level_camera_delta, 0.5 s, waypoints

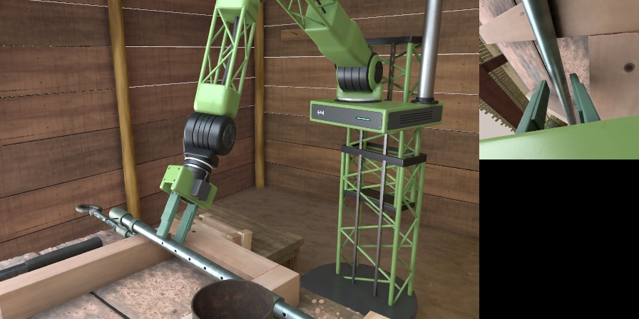R -145 348 714, -33 78 -54, 57 62 55, 36. Base. Camera 1260, 0 25 97, 100 2 0

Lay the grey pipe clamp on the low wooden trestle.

R510512474475491512500 B500500500
